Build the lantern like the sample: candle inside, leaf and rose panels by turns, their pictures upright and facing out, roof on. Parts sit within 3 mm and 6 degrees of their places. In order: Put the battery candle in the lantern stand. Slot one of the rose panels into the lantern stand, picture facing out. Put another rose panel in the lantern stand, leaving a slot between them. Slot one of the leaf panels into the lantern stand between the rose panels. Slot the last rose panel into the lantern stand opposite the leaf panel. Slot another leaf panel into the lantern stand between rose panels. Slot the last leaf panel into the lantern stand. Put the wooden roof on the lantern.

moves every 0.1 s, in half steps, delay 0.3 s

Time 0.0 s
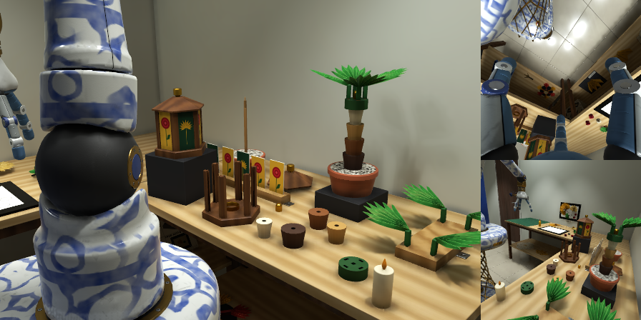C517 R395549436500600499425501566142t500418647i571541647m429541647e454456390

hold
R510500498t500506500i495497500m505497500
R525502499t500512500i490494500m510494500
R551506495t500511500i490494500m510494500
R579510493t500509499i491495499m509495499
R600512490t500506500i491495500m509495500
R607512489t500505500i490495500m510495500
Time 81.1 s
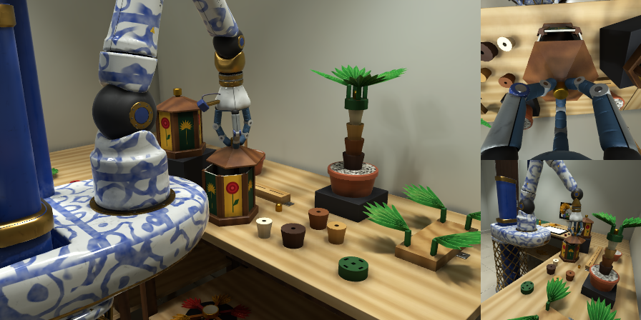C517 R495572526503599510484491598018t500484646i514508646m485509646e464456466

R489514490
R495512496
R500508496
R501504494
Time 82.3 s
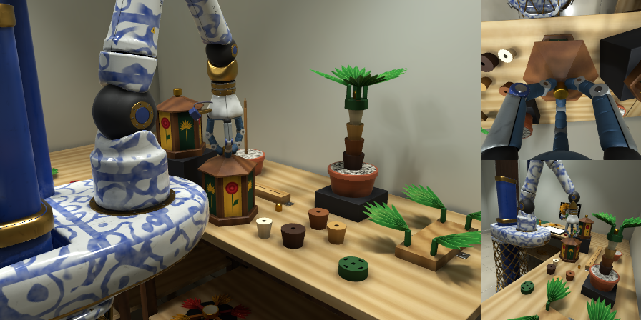C517 R490577523501600505484495599018t500484646i514508646m485509646e465457469

Ri476491486m524485484
R500502500
R500500500
hold
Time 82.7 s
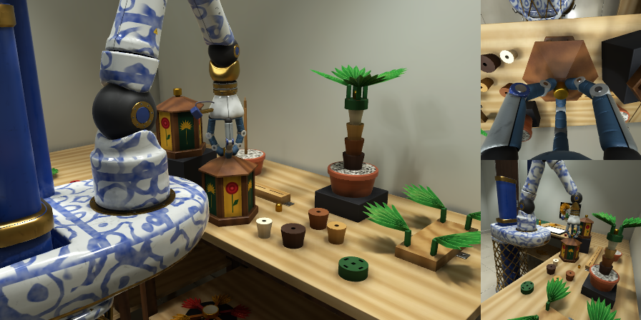C517 R490578523500600503484497599018t500484646i514508646m485509646e466457470

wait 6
Rt499516492i478490487m523485485
Rt500508497i489495495m512493494
Rt500499500i500500501m501500500
Ri501501500m499501500
Rt500499500i501501500m499501500
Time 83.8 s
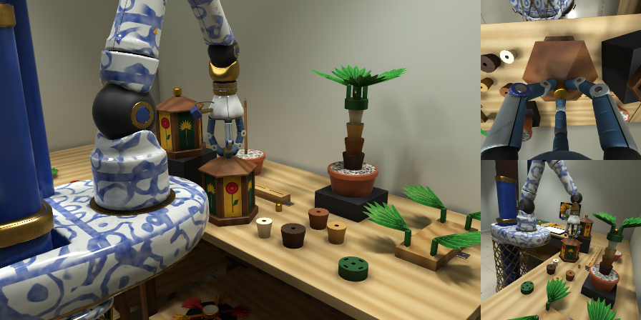C517 R490578523500600503484497599018t500484646i514508646m484509646e466457470

Rt500499499i501501499m499501499
R500500500t500497499i502502499m498501499
Ri502502499
Rt500499500i501501500m499500500
R500490500t500494501i506503501m495503501
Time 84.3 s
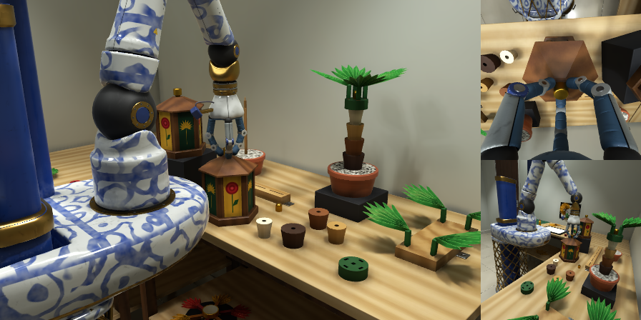C517 R490578523500600503484497599024t500481646i516510646m482510646e466457470

R500478500t500493501i507503501m494503501
R500464500t500493501m495503500
R500454500i504502500
R498436495
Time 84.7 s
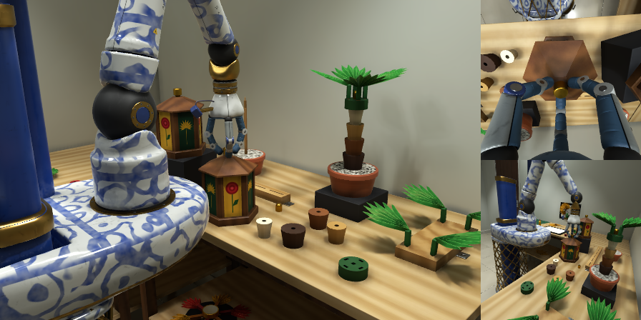C517 R490576523500600503484497599034t500475646i521512646m478512647e465457469

R494414488
R483408474
R472418456
R470440451
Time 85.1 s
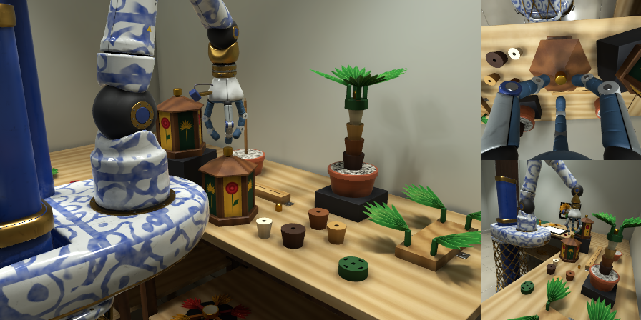C517 R490562522500600503484497599041t500472647i524514646m475514646e458454461

R477462460
R488480479497502501500
hold
hold
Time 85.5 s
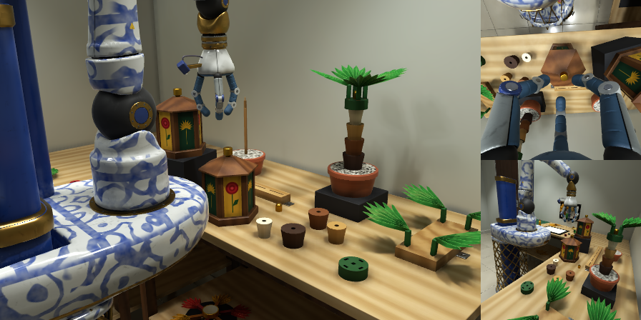C517 R484549513500600504484496599041t500472647i525514646m475514646e446452448

R500500500
hold
hold
hold
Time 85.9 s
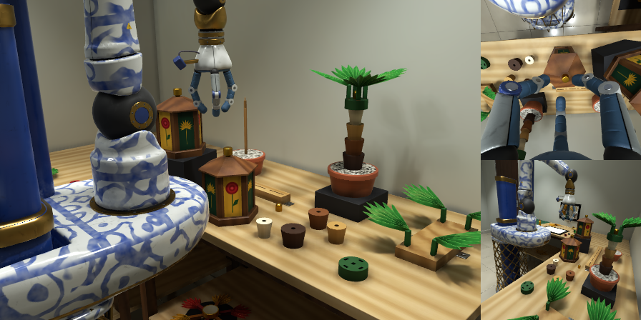C517 R484548513500600503485497599041t500472647i525514646m475514646e446452447

hold
R500500500
hold
hold
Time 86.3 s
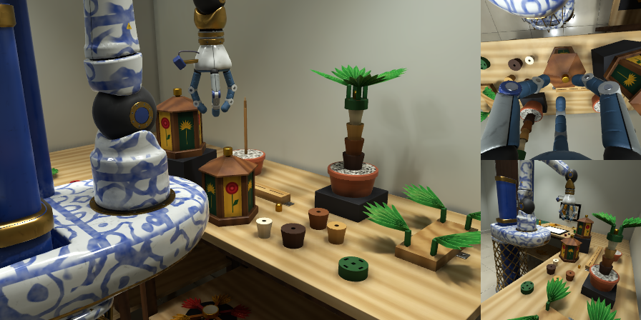C517 R484548513500600503485497599041t500472647i525514646m475514646e446452447

hold
hold
hold
hold
